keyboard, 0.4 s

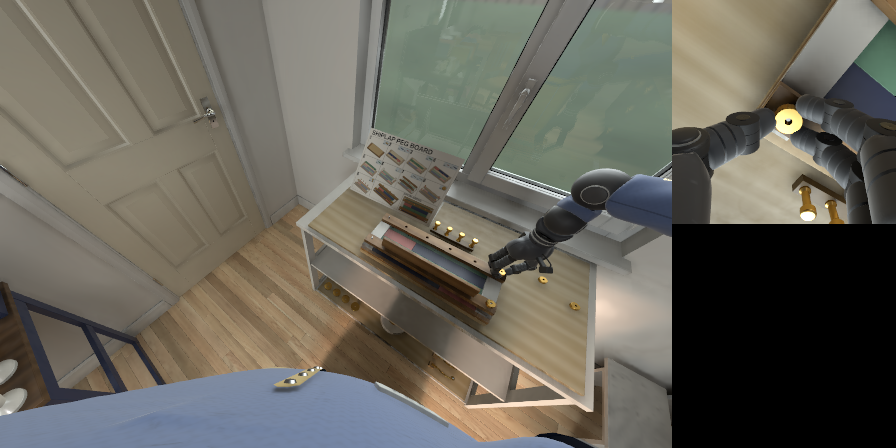R 565 685 371, 0 100 1, -100 -1 10, 14, tips 0 -18 176, 15 19 178, -15 17 178. Base. Camera 1515, 0 76 65, 100 1 0

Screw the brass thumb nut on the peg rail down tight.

> a2 s2 e42 x14
